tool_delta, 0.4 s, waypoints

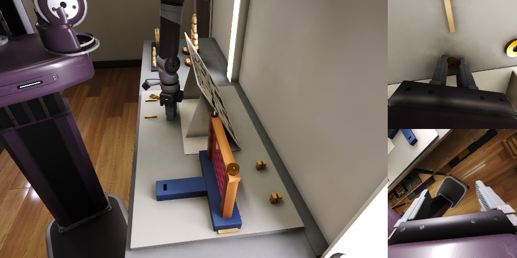R -467 282 223, 43 90 7, -27 20 -94, 94. L -85 572 762, 0 100 0, 26 0 97, 23. Base. Camera 602, 0 64 77, 100 -1 0

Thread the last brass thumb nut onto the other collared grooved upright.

R500500500 L503487467500499492489 B500500500
